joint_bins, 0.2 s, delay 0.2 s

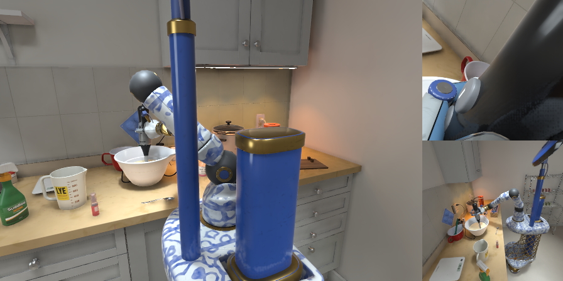R joints -67 41 -72 127 -33 -71 142, 617 192 265, 82 55 -13, 56 -83 0, 4, tips 0 -4 142, 12 12 142, -6 7 137. Torso joints 582. Base. Camera -542 294 497, 89 -38 -25, -39 -92 -1

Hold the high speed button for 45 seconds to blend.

130 130 129 126 128 128 130 0 128 128 128 128 128 128 128 128 128 128 128 128 128
